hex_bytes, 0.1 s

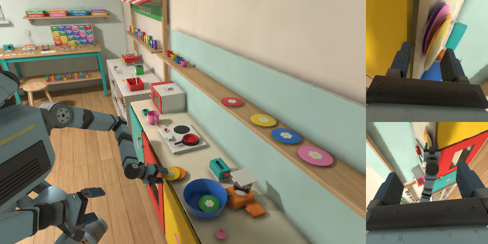R -301 660 557, 67 42 61, -31 91 -29, 94. L -99 847 906, 82 46 33, 43 -89 18, 54. Camera 872, 0 50 87, 100 -1 0

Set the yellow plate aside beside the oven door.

8008008008008008000007FC8107FC7167FF802C40
